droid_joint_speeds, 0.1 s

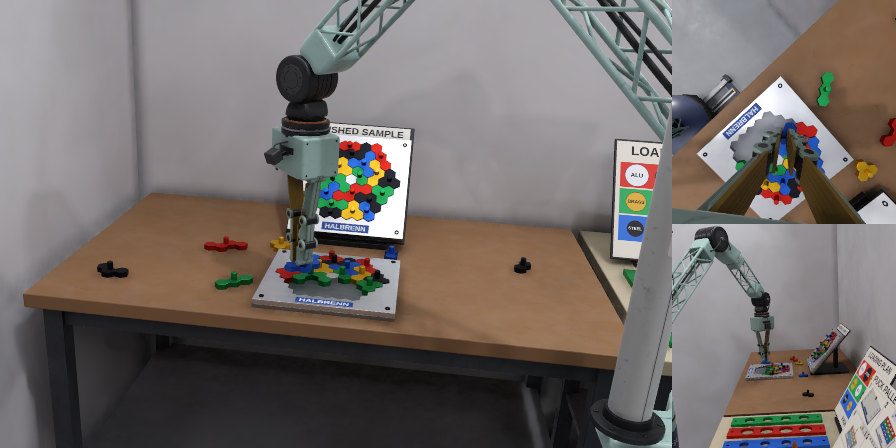R joints -58 42 94 0 45 -71, 464 705 83, 0 -1 -100, 77 64 0, 11. Torso joints 93. Base. Camera -824 518 609, 94 9 -34, 11 -99 5

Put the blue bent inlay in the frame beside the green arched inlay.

[0.01, -0.02, 0.08, 0.03, -0.12, -0.06, 1.00, 0.000, 0.000, 0.000, 0.00]
